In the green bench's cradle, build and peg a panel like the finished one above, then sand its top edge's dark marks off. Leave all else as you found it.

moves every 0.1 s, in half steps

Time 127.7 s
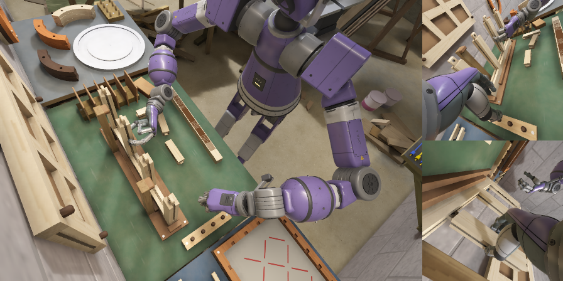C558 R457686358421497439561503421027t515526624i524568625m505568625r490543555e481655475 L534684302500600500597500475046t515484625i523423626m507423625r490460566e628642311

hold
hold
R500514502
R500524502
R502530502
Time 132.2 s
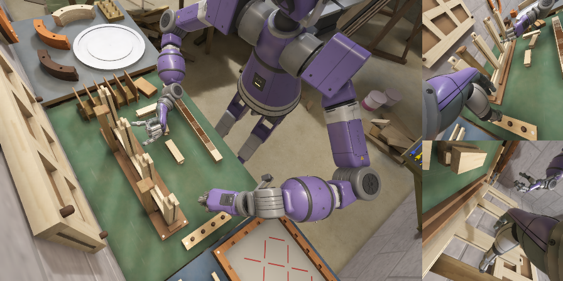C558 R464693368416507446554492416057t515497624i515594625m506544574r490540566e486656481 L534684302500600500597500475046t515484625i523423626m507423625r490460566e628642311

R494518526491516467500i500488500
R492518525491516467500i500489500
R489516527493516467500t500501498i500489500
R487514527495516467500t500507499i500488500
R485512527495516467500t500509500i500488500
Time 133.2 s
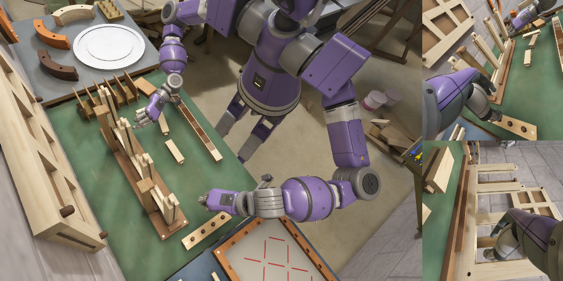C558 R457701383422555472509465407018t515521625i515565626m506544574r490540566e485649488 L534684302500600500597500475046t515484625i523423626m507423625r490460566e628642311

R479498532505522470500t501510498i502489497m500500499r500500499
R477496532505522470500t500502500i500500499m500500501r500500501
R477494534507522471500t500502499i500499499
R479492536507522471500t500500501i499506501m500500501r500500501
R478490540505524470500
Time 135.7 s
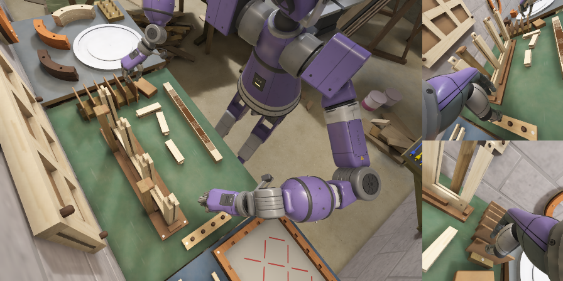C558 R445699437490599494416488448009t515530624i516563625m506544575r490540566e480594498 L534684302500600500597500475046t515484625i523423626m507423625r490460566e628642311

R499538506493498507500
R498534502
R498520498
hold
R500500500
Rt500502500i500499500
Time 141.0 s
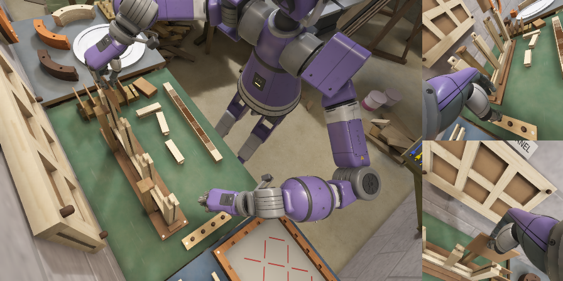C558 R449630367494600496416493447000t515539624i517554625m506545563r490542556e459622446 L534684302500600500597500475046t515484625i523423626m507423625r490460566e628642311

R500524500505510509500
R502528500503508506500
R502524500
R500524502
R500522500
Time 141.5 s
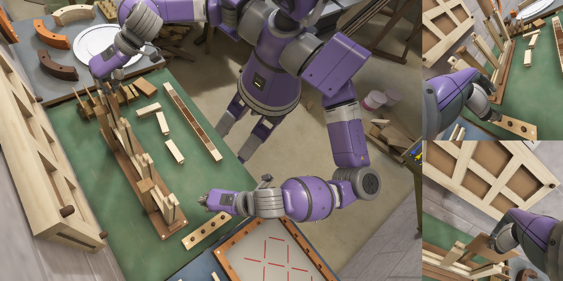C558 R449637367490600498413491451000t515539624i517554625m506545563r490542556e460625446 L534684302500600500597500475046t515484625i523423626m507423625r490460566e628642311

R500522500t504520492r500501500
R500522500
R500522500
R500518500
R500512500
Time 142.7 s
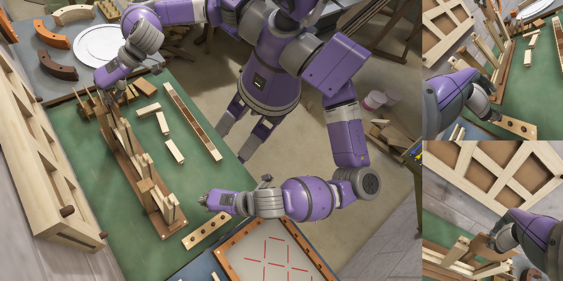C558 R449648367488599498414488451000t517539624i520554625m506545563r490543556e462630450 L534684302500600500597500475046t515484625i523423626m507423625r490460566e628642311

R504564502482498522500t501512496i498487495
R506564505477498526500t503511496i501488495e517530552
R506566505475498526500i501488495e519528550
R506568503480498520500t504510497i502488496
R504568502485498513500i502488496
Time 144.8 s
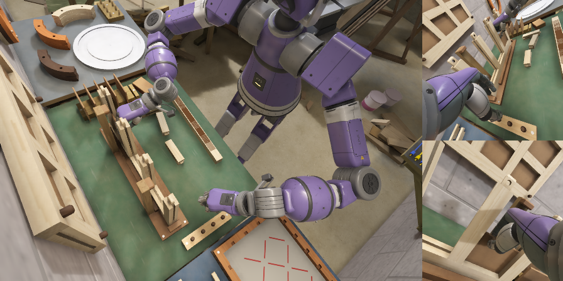C558 R449692368463590477422457455000t515541623i516557626m506545563r490543556e473649464 L534684302500600500597500475046t515484625i523423626m507423625r490460566e628642311

R502494496510500505500
R498492496
R500502500
R500510500
R500512500
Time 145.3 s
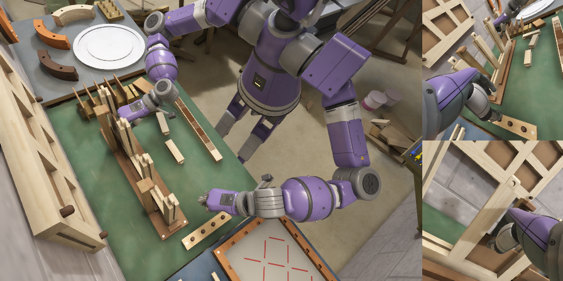C558 R449693367462590480423457454000t515539624i516556625m506545563r490543556e473650463 L534684302500600500597500475046t515484625i523423626m507423625r490460566e628642311

R500508500
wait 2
Rt501504499i501494498
Rt500499500i500499500
Ri500501500
Rt500498500i500501500
Rt501498500i500502499
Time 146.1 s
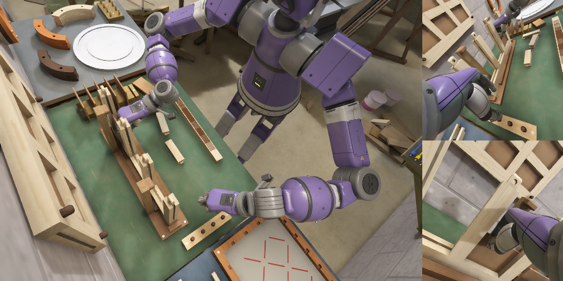C558 R449694367462590480423457454000t515538624i516558626m506545563r490543556e473650463 L534684302500600500597500475046t515484625i523423626m507423625r490460566e628642311

Rt500497500i499502499
Rt500492500i499506499m500499504r500498504
Ri499505500r500497506
Rm500499508r500497507
Rt500498501m500500505r500499506
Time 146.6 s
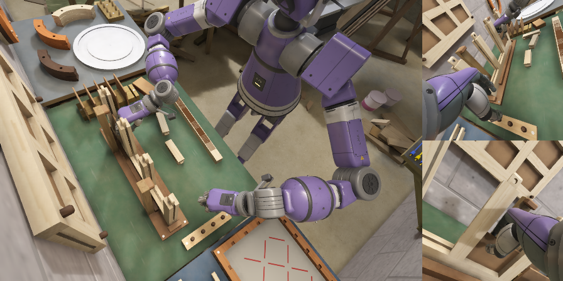C558 R449694367462590480423457454009t515530624i515564625m506544567r490540561e473650463 L534684302500600500597500475046t515484625i523423626m507423625r490460566e628642311

R500486500r500500504
R500458500m500500502
R513440509m500499503r500500502e485474507
R540440528r500500501
R542478546504496496500m500500502
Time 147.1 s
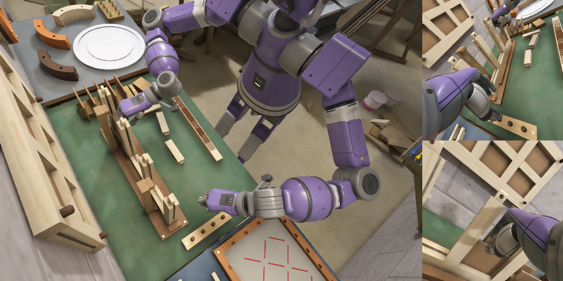C558 R453683370461590480423457454009t515530625i515565625m506543572r490540566e471646465 L534684302500600500597500475046t515484625i523423626m507423625r490460566e628642311

R523532558509492489500m500501502
R497566570512490483500
R478566580514492479500
R467544589516496477500
R461514597516502477500
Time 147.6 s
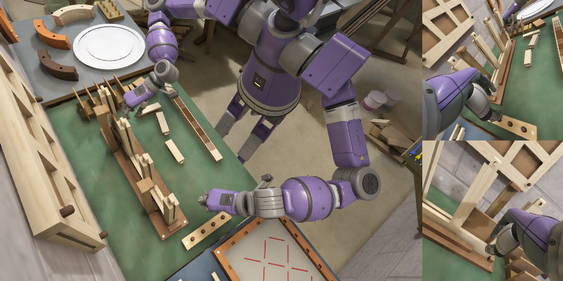C558 R453695390477597489421474445009t515530625i515565625m506543574r490540566e473635482 L534684302500600500597500475046t515484625i523423626m507423625r490460566e628642311

R456492600516506479500
R454482600512506483500
R453480598507506487500
R452484600505504488500
R453492598501502492500
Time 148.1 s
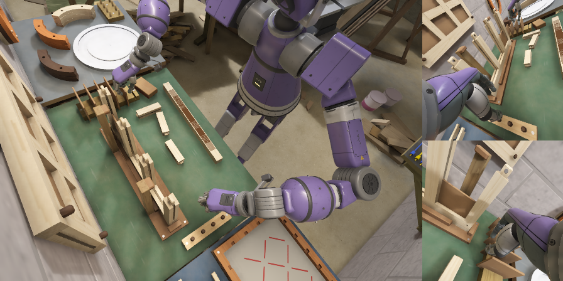C558 R441692417491600499416492447009t515530625i515565625m506543574r490540566e477610497 L534684302500600500597500475046t515484625i523423626m507423625r490460566e628642311

R450502600496502496500
R458516582496502498500e522462520
R469530557496500498500
R481528530
R493516511
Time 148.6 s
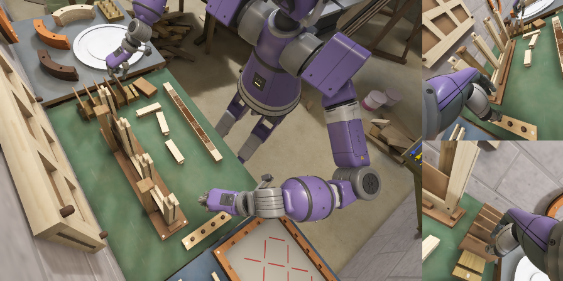C558 R432696436494600496415493448009t515530625i515565625m506543574r490540566e482601501 L534684302500600500597500475046t515484625i523423626m507423625r490460566e628642311

hold
hold
hold
R500518498
R498534498
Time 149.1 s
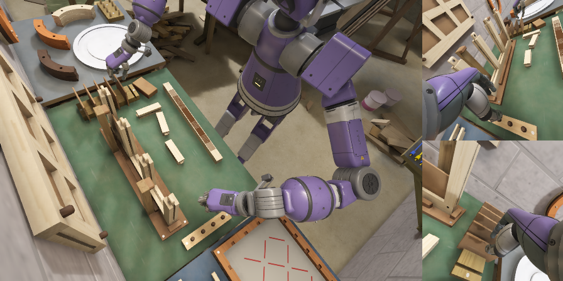C558 R431698436494600496415493448009t515530625i515565625m506543574r490540566e481602501 L534684302500600500597500475046t515484625i523423626m507423625r490460566e628642311

R498538498
R498532498
R500520498
hold
hold
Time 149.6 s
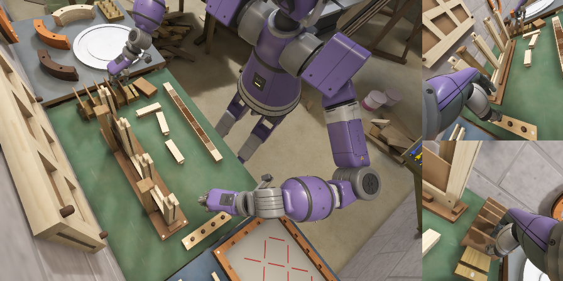C558 R431705435494600496415493448009t515530625i515565625m506543574r490540566e479607499 L534684302500600500597500475046t515484625i523423626m507423625r490460566e628642311

Rt500504499i500498500
Rt500506500i500496501
hold
Rt500504500i501495500
Rt500505500i501493500
Rt500505500i501493500
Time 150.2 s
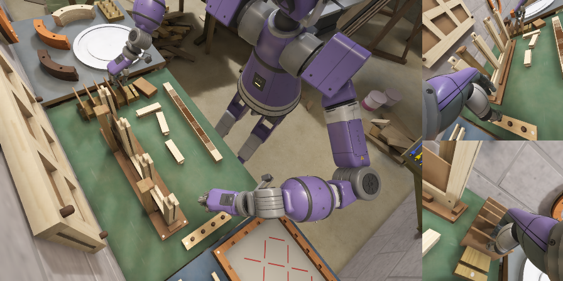C558 R431705435494600496415493448000t515537625i516559626m506544574r490540566e479607499 L534684302500600500597500475046t515484625i523423626m507423625r490460566e628642311

Rt500505500i501493500
Rt500502499i500496499
Rt501510496i502488495m500500498r500500499
Rt502518492i503481491m500500497r500500497
Rt503524489i505477489m500500497
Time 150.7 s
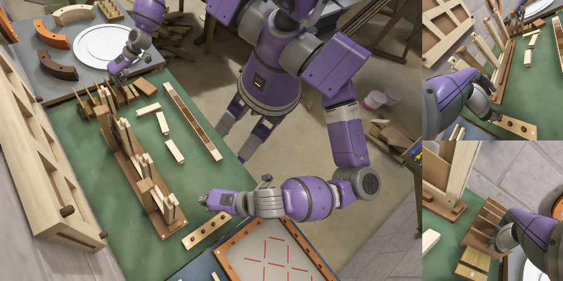C558 R431705435494600496415493448000t515539624i516554626m506544573r490540565e479607499 L534684302500600500597500475046t515484625i523423626m507423625r490460566e628642311

Rt503523490i504478490m500500497r500500497
Rm500500497r500500497
Rm500500497
Rm500500497r500500497
R500496500
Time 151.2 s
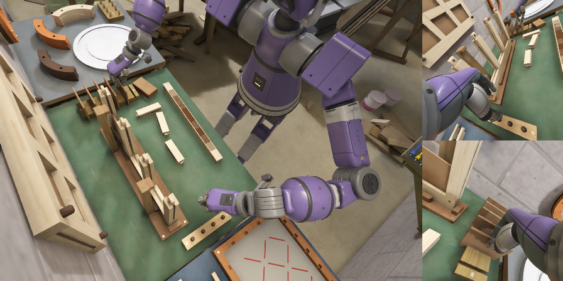C558 R431705435494600496415493448000t515540624i517554626m506544568r490540560e479607499 L534684302500600500597500475046t515484625i523423626m507423625r490460566e628642311

R500474500m500500497r500501497
R500450498
R510438481504504498500m500500497r500501498
R520438460508506497500
R530438439514508495500m500501498r500501498
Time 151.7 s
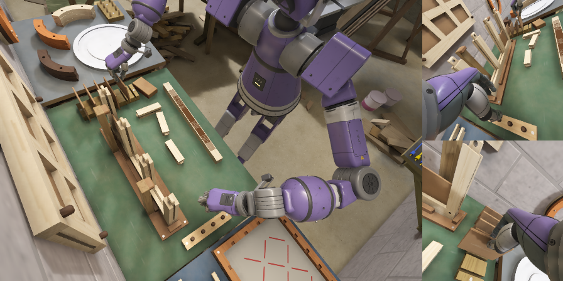C558 R434691430495600500413496450000t515540624i517554626m507544564r490542557e481602500 L534684302500600500597500475046t515484625i523423626m507423625r490460566e628642311

R537440425517510494500
R544440420517510492500
R542440422517508492500
R542436422515506489500
R539436423511504489500
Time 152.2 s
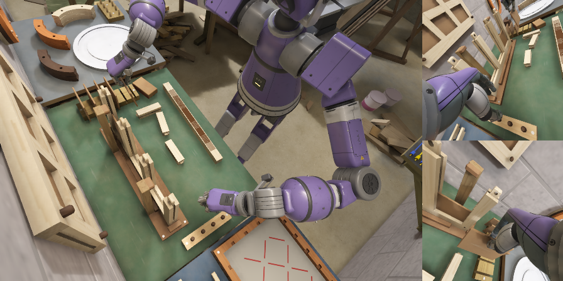C558 R446674409504599514410510457000t515540624i517554626m506545563r490542556e473616490 L534684302500600500597500475046t515484625i523423626m507423625r490460566e628642311

R537434427509500489500
R535432431505498488500e462536414
R532426433499492486500
R530424433493488485500
R526424434487484487500
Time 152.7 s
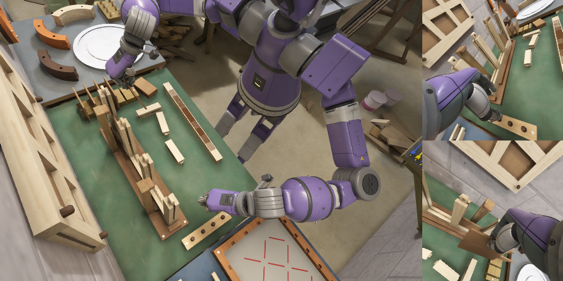C558 R455654390514598514415520451000t515540624i517554626m506545563r490542556e464626469 L534684302500600500597500475046t515484625i523423626m507423625r490460566e628642311

R524426434485482489500
R522426432483484492500t504522491m500500499r500501500
R521432426482488498500e486480438
R522440418484494504500e486470430
R523448410487498511500e489462421
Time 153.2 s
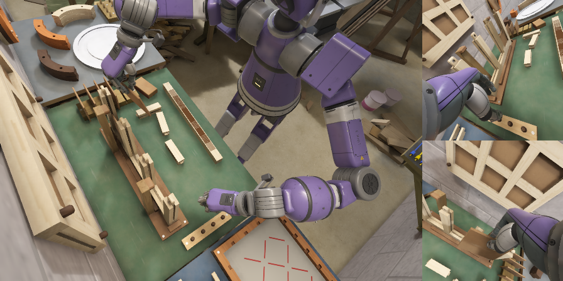C558 R461636369515599502422513439000t515540624i517554626m507545562r490543556e459622451 L534684302500600500597500475046t515484625i523423626m507423625r490460566e628642311

R521460406490504517500e494462413
R521464406492508519500e500456410
R520476417494510520500e505460420
R517484431496510518500e511472431
R513500445497510514500e514488441
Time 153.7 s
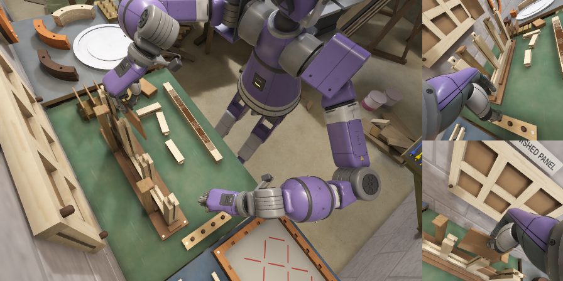C558 R466629347499600496417497445000t515540624i517554626m507545562r490543556e460612428 L534684302500600500597500475046t515484625i523423626m507423625r490460566e628642311

R510508457499508512500
R504508476499504508500
hold
hold
hold
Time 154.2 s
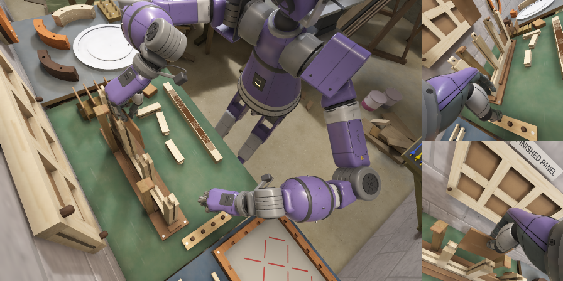C558 R467630342494600496415493447000t515540624i517554626m507545562r490543556e462611422 L534684302500600500597500475046t515484625i523423626m507423625r490460566e628642311

Rt505522491
hold
hold
R502512500500508504500e500494500
R502524500497514508500e500490498
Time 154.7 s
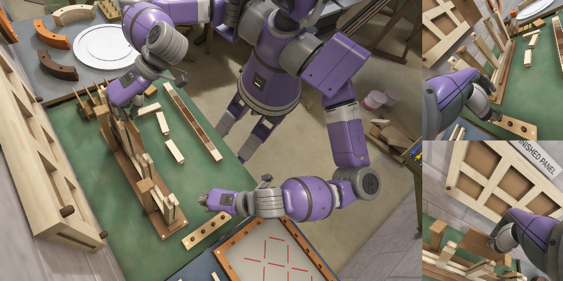C558 R467632342492600496414491450000t516540624i517555626m507545562r490543556e462611422 L534684302500600500597500475046t515484625i523423626m507423625r490460566e628642311

R502528500497510506500e500498500
R500528500500504502500e500508502
R500526500
R500526500
R500516500
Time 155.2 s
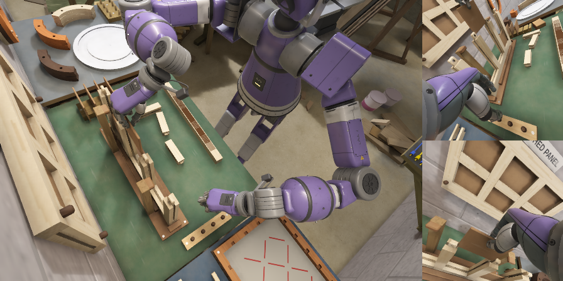C558 R467639342490599496412489453000t516540624i517555626m507545562r490543556e462612422 L534684302500600500597500475046t515484625i523423626m507423625r490460566e628642311

hold
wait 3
R500506500502498500500
R502512502
R502518502
R500518500
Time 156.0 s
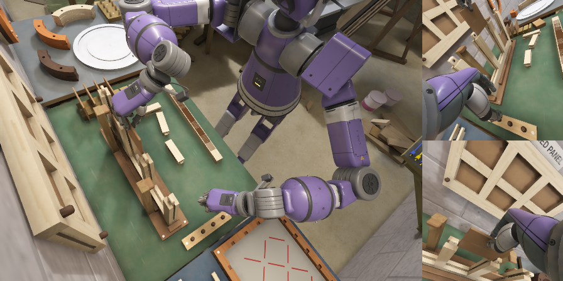C558 R467642342490599496413489452000t516540624i517555626m507545562r490543556e462614423 L534684302500600500597500475046t515484625i523423626m507423625r490460566e628642311

R500512500
R500504500
hold
hold
hold
R500528500t505519492i503480491
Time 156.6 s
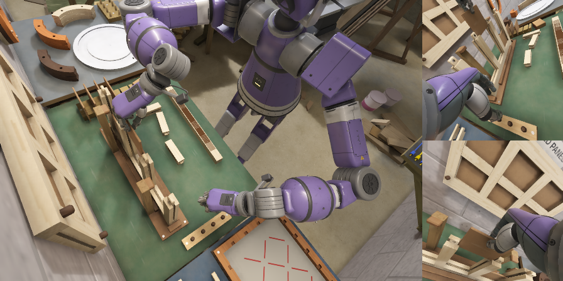C558 R467644342490599496413489452000t516540624i517555626m507545562r490543556e462615423 L534684302500600500597500475046t515484625i523423626m507423625r490460566e628642311

R500556498t505516494i502483493
R500574500t504515495i502484494
R500574500498500500500t505514495i503486495e501532510
R500578502496500498500t504513495e501532514
R500576502494500497500i502487495e504536518
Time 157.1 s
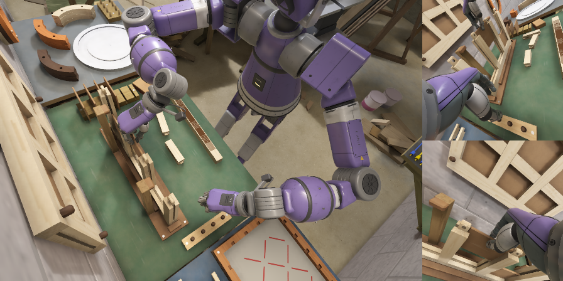C558 R467664342491599495413489452000t517539624i518555626m507545562r490543556e462624426 L534684302500600500597500475046t515484625i523423626m507423625r490460566e628642311

R500576502494500497500t503512496e506538517
R500578500e507536511
R500578500i502488496
R500568500t504512496i502489496
R500554500
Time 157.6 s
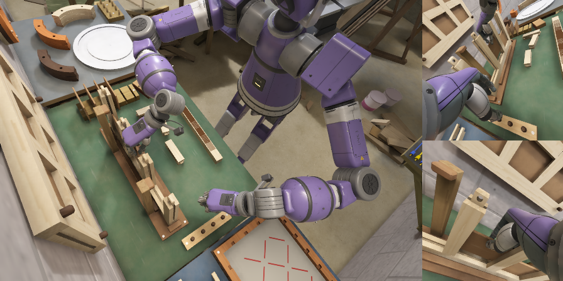C558 R467683342492599493413489453000t517539624i516555626m507545562r490543556e464633428 L534684302500600500597500475046t515484625i523423626m507423625r490460566e628642311

R500542500502500502500t502512496
R500534500504500502500
R500532500
R500530500
R500526500
